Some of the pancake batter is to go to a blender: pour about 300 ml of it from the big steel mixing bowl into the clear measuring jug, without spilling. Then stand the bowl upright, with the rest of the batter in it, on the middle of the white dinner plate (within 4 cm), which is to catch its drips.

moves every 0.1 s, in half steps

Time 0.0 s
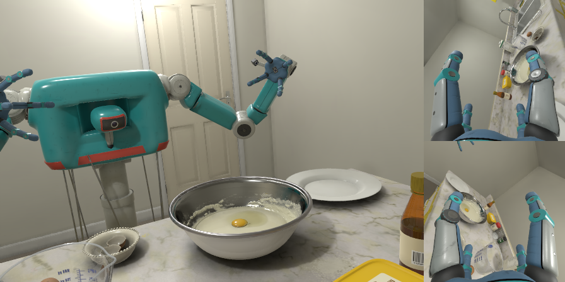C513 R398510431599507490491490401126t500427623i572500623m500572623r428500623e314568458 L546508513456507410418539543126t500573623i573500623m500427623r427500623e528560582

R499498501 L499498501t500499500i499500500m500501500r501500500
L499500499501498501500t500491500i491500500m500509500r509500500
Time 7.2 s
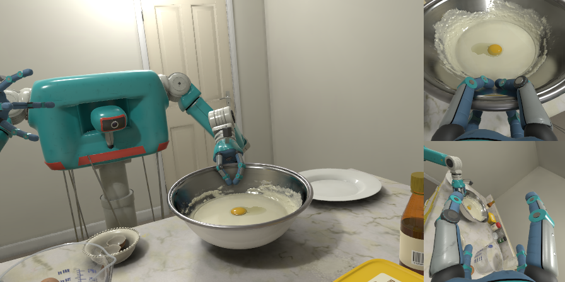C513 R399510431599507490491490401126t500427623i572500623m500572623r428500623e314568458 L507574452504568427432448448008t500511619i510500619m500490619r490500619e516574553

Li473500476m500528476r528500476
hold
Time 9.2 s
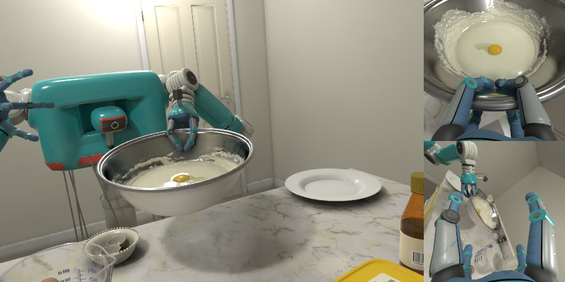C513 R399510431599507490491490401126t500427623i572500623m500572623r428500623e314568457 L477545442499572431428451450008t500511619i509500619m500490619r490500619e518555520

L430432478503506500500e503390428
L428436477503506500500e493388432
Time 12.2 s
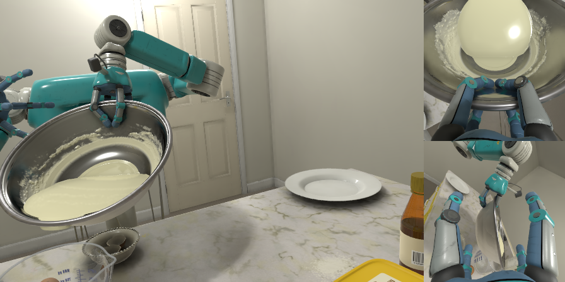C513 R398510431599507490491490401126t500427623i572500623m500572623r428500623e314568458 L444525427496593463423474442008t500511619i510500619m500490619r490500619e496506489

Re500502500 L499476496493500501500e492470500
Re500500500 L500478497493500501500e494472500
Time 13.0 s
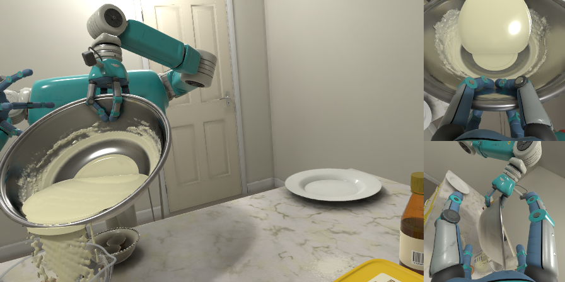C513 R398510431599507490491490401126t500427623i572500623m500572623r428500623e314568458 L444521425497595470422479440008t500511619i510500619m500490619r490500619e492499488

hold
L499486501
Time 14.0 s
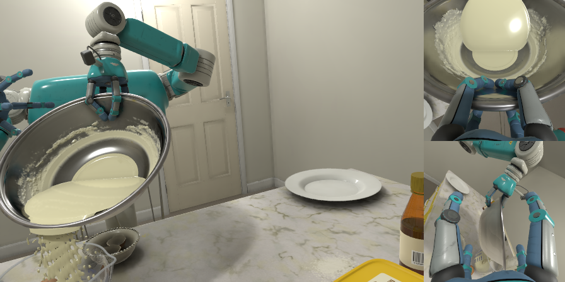C513 R398510431599507490491490401126t500427623i572500623m500572623r428500623e314568458 L443521424497596471422480440008t500511619i510500619m500490619r490500619e491498488

hold
hold
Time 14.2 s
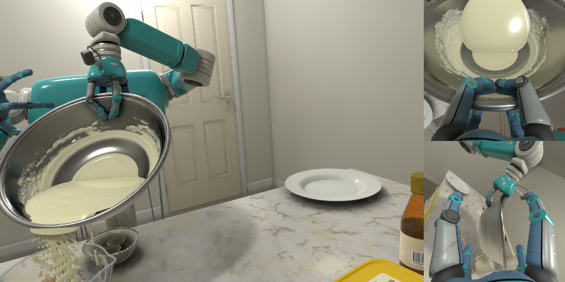C513 R398510431599507490491490401126t500427623i572500623m500572623r428500623e314568458 L443521424497596471422480440008t500511619i509500619m500490619r490500619e491498488

L500490503487500501500
L498490504
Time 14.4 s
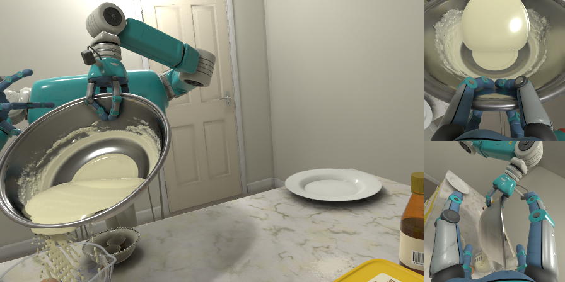C513 R398510431599507490491490401126t500427623i572500623m500572623r428500623e314568458 L444521424497595470422479440008t500511619i509500619m500490619r490500619e491498488

L498490504487500501500
L500492506
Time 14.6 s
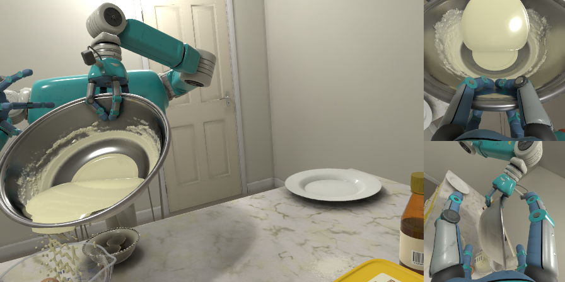C513 R398510431599507490491490401126t500427623i572500623m500572623r428500623e314568458 L444521425497595470422479441008t500511619i509500619m500490619r490500619e491499488

L500492506487500501500
hold
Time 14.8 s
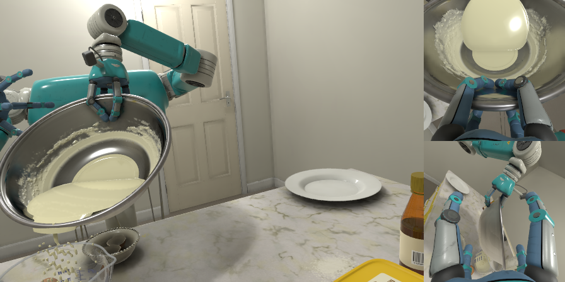C513 R398510431599507490491490401126t500427623i572500623m500572623r428500623e314568458 L444522425497595469422478441008t500511619i509500619m500490619r490500619e492499488

hold
hold
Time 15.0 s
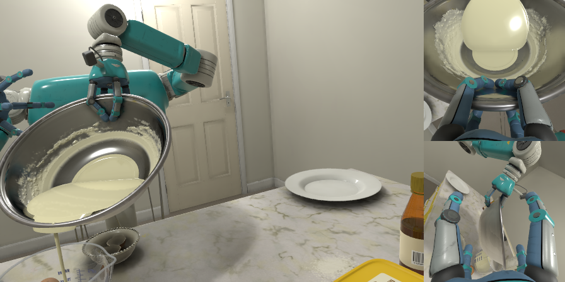C513 R398510431599507490491490401126t500427623i572500623m500572623r428500623e314568458 L444522425497595469422478441008t500511619i509500619m500490619r490500619e492499488

hold
hold
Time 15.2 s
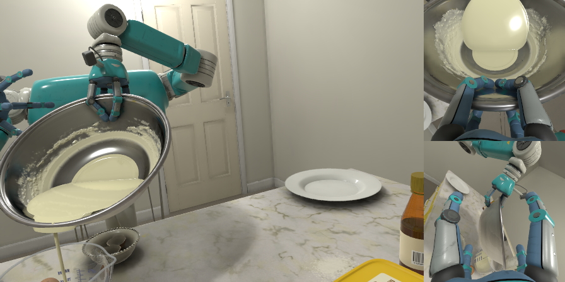C513 R398510431599507490491490401126t500427623i572500623m500572623r428500623e314568458 L444521425497595469422478441008t500511619i509500619m500490619r490500619e492499488

hold
hold
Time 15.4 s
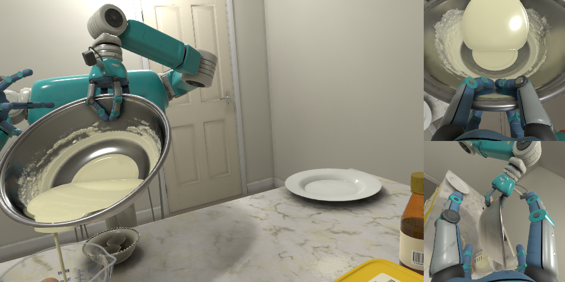C513 R398510431599507490491490401126t500427623i572500623m500572623r428500623e314568458 L444521425497595469422478441008t500511619i509500619m500490619r490500619e492499488

hold
L498490504
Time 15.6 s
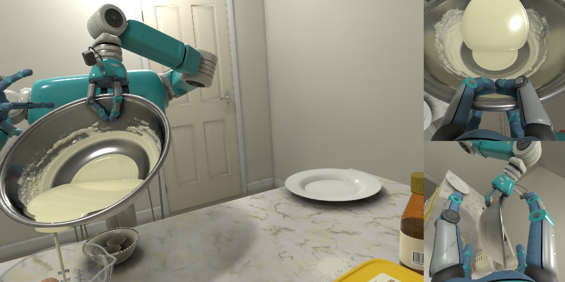C513 R398510431599507490491490401126t500427623i572500623m500572623r428500623e314568458 L444521425497595469422478441008t500511619i509500619m500490619r490500619e492499488

hold
hold
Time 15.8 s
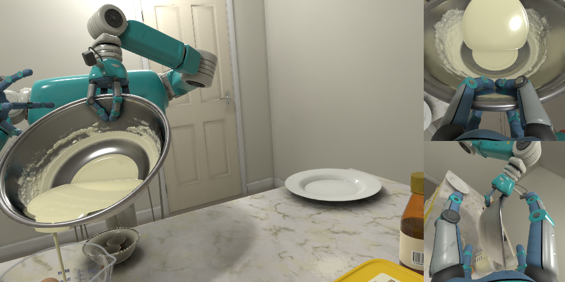C513 R398510431599507490491490401126t500427623i572500623m500572623r428500623e314568458 L444522425497595469422478441008t500511619i510500619m500490619r490500619e492499488

hold
L499488501
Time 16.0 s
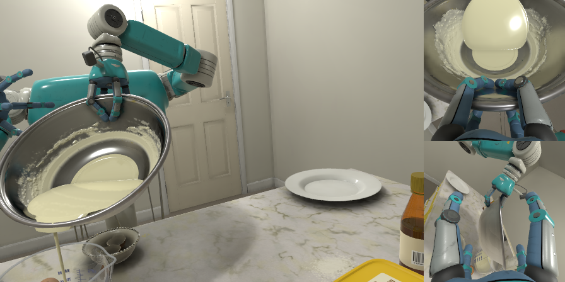C513 R398510431599507490491490401126t500427623i572500623m500572623r428500623e314568458 L444522425497595469422478441008t500511619i509500619m500490619r490500619e492499488

hold
hold
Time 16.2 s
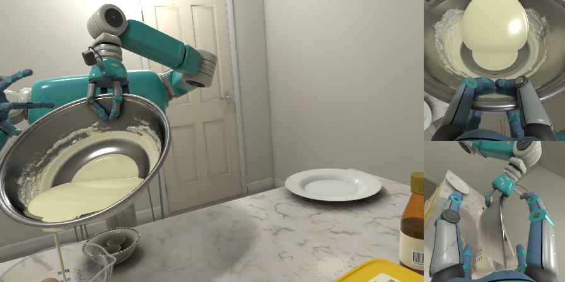C513 R398510431599507490491490401126t500427623i572500623m500572623r428500623e314568458 L444521425497595469422478441008t500511619i509500619m500490619r490500619e492499488

L497488503490500501500
hold
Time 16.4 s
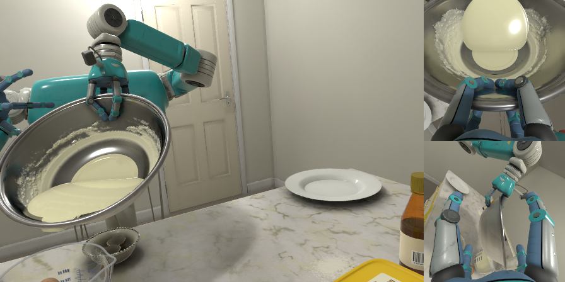C513 R398510431599507490491490401126t500427623i572500623m500572623r428500623e314568458 L444521425497595469422478441008t500511619i509500619m500490619r490500619e492499488

hold
hold
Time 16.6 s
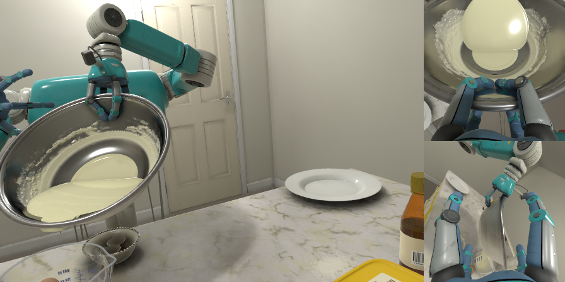C513 R398510431599507490491490401126t500427623i572500623m500572623r428500623e314568458 L443521425497595469422478441008t500511619i509500619m500490619r490500619e492499488

hold
hold
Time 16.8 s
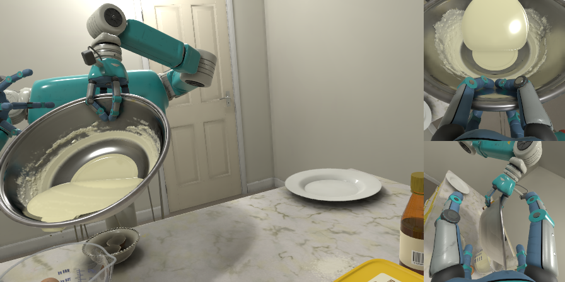C513 R398510431599507490491490401126t500427623i572500623m500572623r428500623e314568458 L443521425497595469422478441008t500511619i509500619m500490619r490500619e492499488

hold
hold
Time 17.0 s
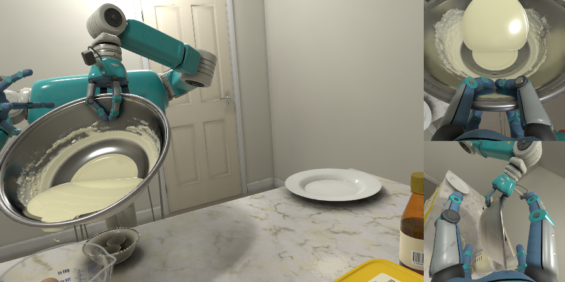C513 R398510431599507490491490401126t500427623i572500623m500572623r428500623e314568458 L443521425497595469422478441008t500511619i509500619m500490619r490500619e492499488

hold
hold
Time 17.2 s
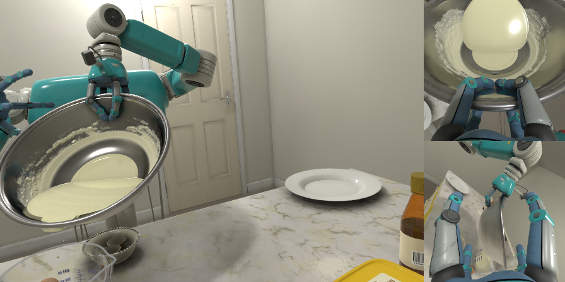C513 R398510431599507490491490401126t500427623i572500623m500572623r428500623e314568458 L443521425497595469422478441008t500511619i509500619m500490619r490500619e492499488

hold
hold
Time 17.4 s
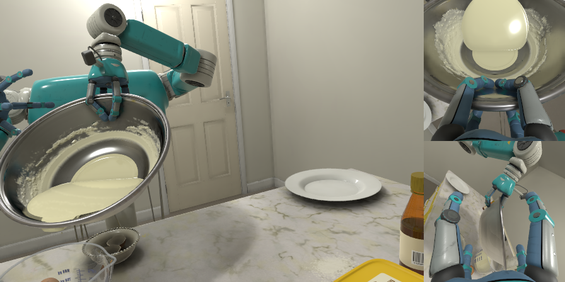C513 R398510431599507490491490401126t500427623i572500623m500572623r428500623e314568458 L443521425497595469422478441008t500511619i509500619m500490619r490500619e492499488

hold
hold
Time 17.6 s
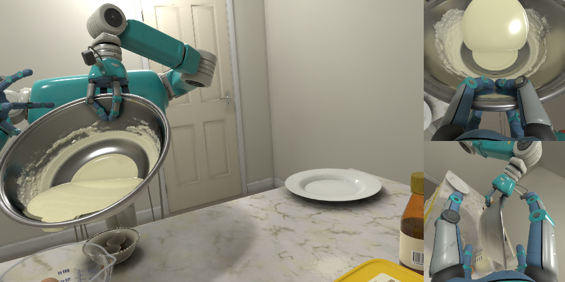C513 R398510431599507490491490401126t500427623i572500623m500572623r428500623e314568458 L444521425497595469422478441008t500511619i509500619m500490619r490500619e492499488

hold
hold
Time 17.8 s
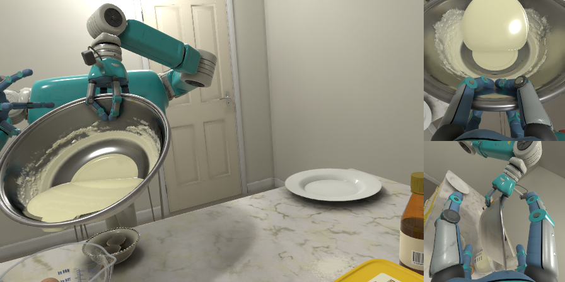C513 R398510431599507490491490401126t500427623i572500623m500572623r428500623e314568458 L444521425497595469422478441008t500511619i509500619m500490619r490500619e492499488

hold
hold
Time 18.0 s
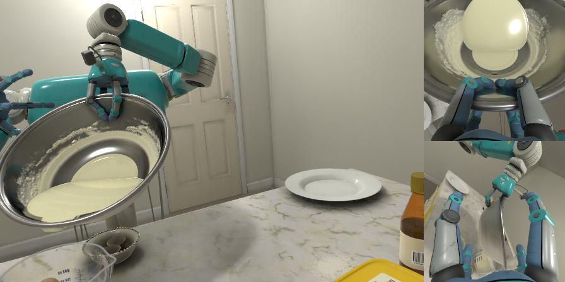C513 R398510431599507490491490401126t500427623i572500623m500572623r428500623e314568458 L444521425497595469422478441008t500511619i509500619m500490619r490500619e492499488

hold
hold
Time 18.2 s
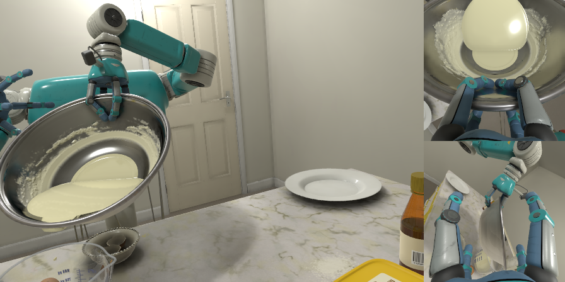C513 R398510431599507490491490401126t500427623i572500623m500572623r428500623e314568458 L444521425497595469422478441008t500511619i509500619m500490619r490500619e492499488

hold
hold
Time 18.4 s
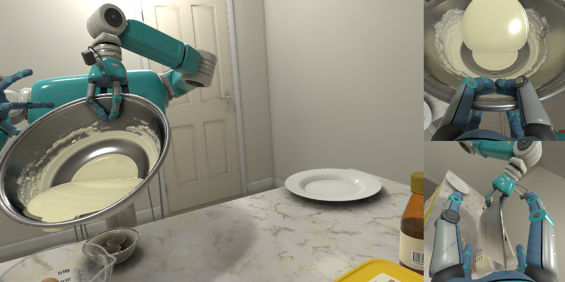C513 R398510431599507490491490401126t500427623i572500623m500572623r428500623e314568458 L444521425497595469422478441008t500511619i509500619m500490619r490500619e492499488

hold
hold
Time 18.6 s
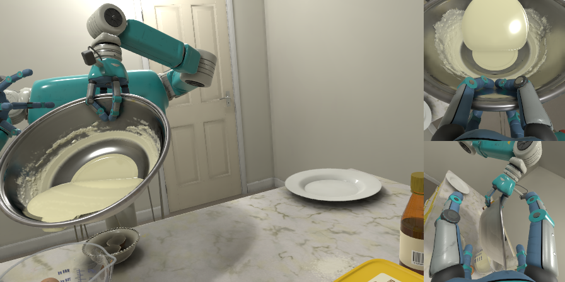C513 R398510431599507490491490401126t500427623i572500623m500572623r428500623e314568458 L444521425497595469422478441008t500511619i509500619m500490619r490500619e492499488

hold
hold
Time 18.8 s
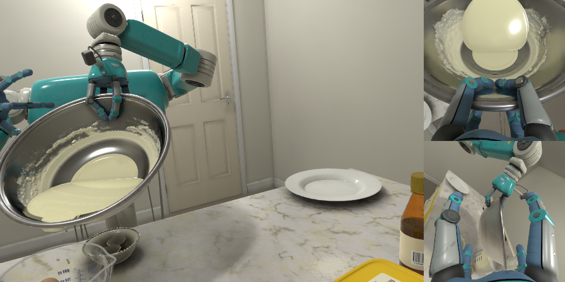C513 R398510431599507490491490401126t500427623i572500623m500572623r428500623e314568458 L444521425497595469422478441008t500511619i509500619m500490619r490500619e492499488

hold
hold
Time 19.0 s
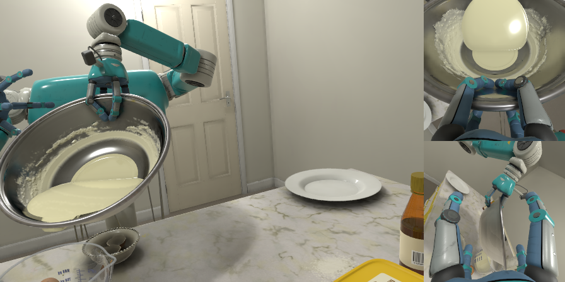C513 R398510431599507490491490401126t500427623i572500623m500572623r428500623e314568458 L444521425497595469422478441008t500511619i509500619m500490619r490500619e492499488

hold
L499486501493500501500
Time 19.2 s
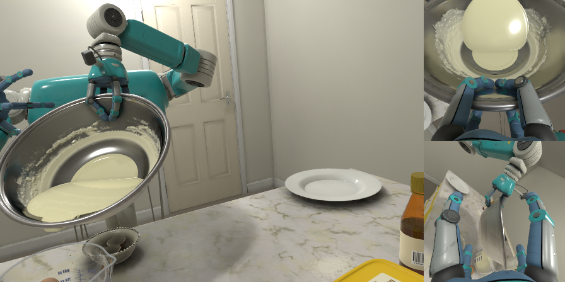C513 R398510431599507490491490401126t500427623i572500623m500572623r428500623e314568458 L444521425497595470422478441008t500511619i509500619m500490619r490500619e492499488

L499482499494500500500
L497482497494500500500
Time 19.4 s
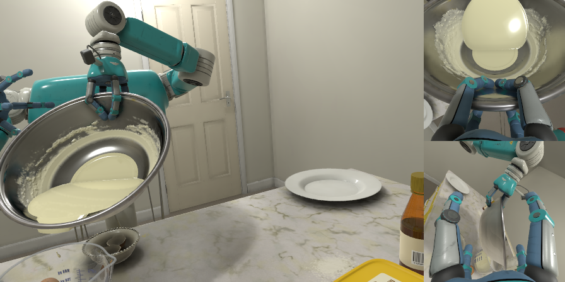C513 R398510431599507490491490401126t500427623i572500623m500572623r428500623e314568458 L443520424497596472422480440008t500511619i509500619m500490619r490500619e490498488

L497482497494500500500e484480498
Re501502501 L499484499e489478500
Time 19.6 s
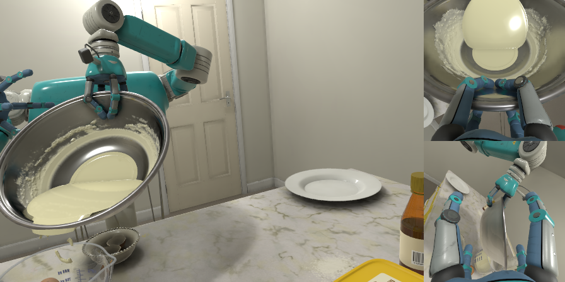C513 R398510431599507490491490401126t500427623i572500623m500572623r428500623e314569457 L443520423498596473422482440008t500511619i509500619m500490619r490500619e489496488

Re500496508 L499484499493500501500e494480500
L500482500e497482500
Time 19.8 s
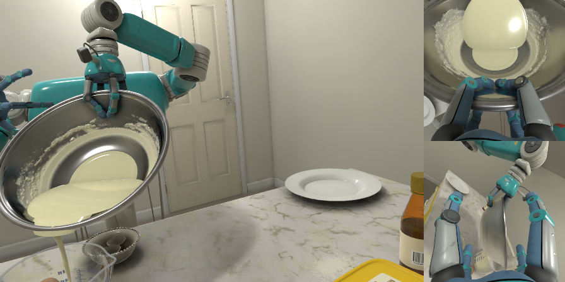C513 R398509431599507490491490401126t500427623i572500623m500572623r428500623e314568457 L443519423498597475422482440008t500511619i509500619m500490619r490500619e488494488

Re500500511 Le504494502
L501506513483500502500
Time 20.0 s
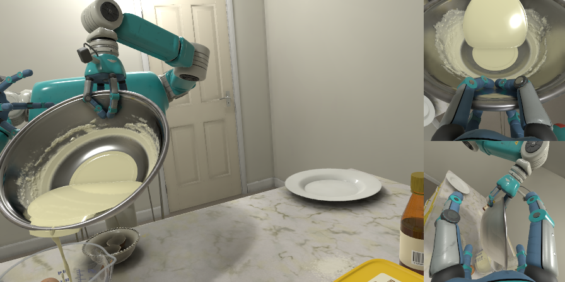C513 R398510431599507490491490401126t500427623i572500623m500572623r428500623e314569457 L443519423498597474422482440008t500511619i510500619m500490619r490500619e488494488

L502512520473500504500
L505526528466500505500
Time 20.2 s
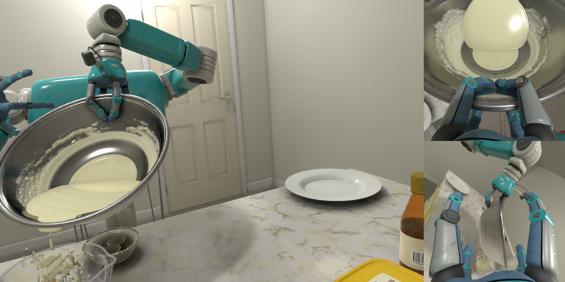C513 R398510431599507490491490401126t500427623i572500623m500572623r428500623e314568458 L444523425497594467422477441008t500511619i509500619m500490619r490500619e493497489

L505528531465498503500
L502528526465498503500
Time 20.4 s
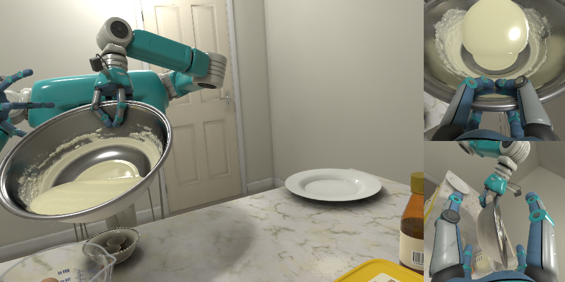C513 R399510431599507490491490401126t500427623i572500623m500572623r428500623e314568458 L444526427496591460423471443007t500511619i509500619m500490619r490500619e499501491

L499528523467500503500
L500518517474502502500
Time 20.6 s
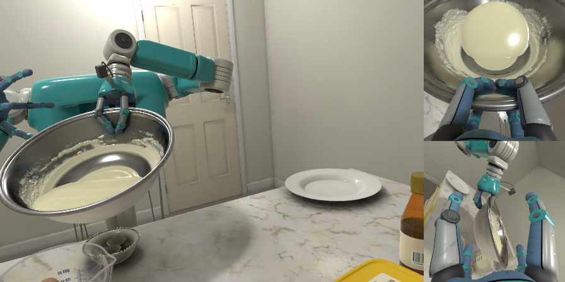C513 R398510431599507490491490401126t500427623i572500623m500572623r428500623e314568458 L444530430495587451423465446008t500511619i509500619m500490619r490500619e504505493

L500508511480502502500
L498498507486500502500
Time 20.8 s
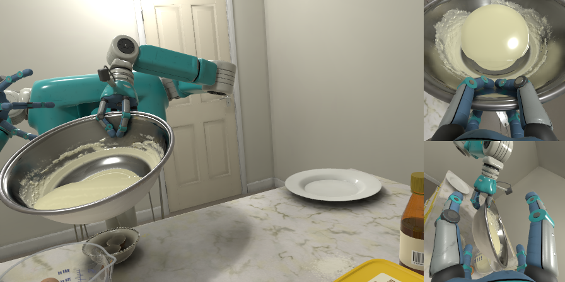C513 R398510431599507490491490401126t500427623i572500623m500572623r428500623e314568458 L444532430494586449423463447008t500511619i509500619m500490619r490500619e506507494

L498492504
hold
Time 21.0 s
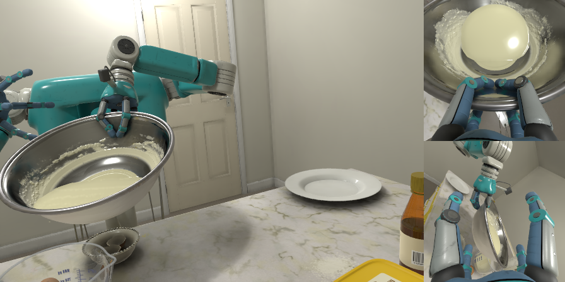C513 R398510431599507490491490401126t500427623i572500623m500572623r428500623e314568458 L444532430494585448423463447008t500511619i509500619m500490619r490500619e506507494

hold
hold
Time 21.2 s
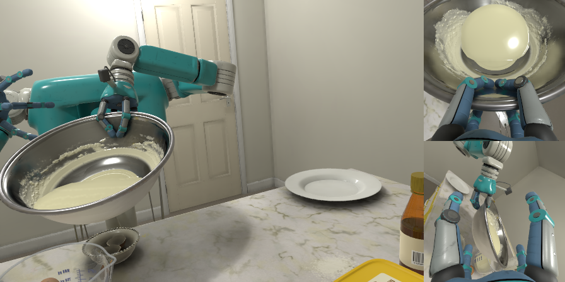C513 R398510431599507490491490401126t500427623i572500623m500572623r428500623e314568458 L444532430494586449423463447008t500511619i509500619m500490619r490500619e506507494

hold
hold
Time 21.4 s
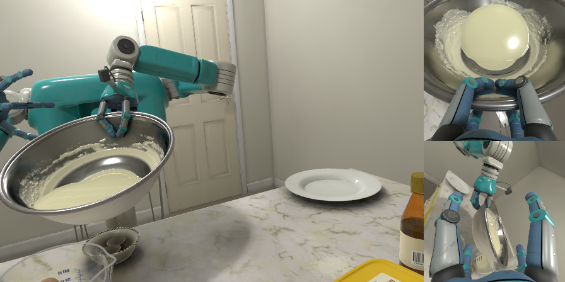C513 R398510431599507490491490401126t500427623i572500623m500572623r428500623e314568458 L444532430494586449423463447008t500511619i509500619m500490619r490500619e506507494

L497488506
hold
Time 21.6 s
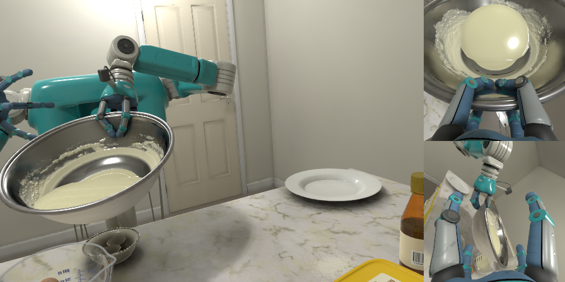C513 R398510431599507490491490401126t500427623i572500623m500572623r428500623e314568458 L444532430494586449423463447008t500511619i509500619m500490619r490500619e506507494

hold
hold
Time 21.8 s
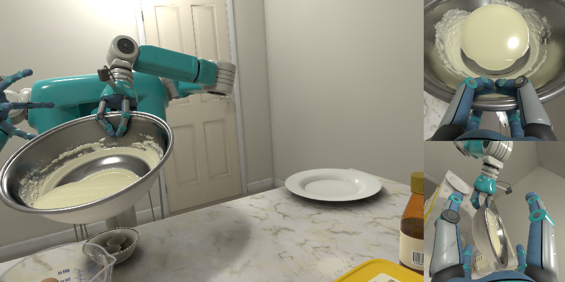C513 R398510431599507490491490401126t500427623i572500623m500572623r428500623e314568458 L444532430494586449423463447008t500511619i509500619m500490619r490500619e506507494

hold
hold
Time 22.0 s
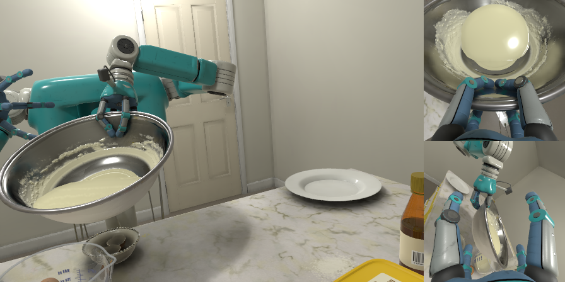C513 R398510431599507490491490401126t500427623i572500623m500572623r428500623e314568458 L444532430494586449423463447008t500511619i509500619m500490619r490500619e506507494

hold
hold
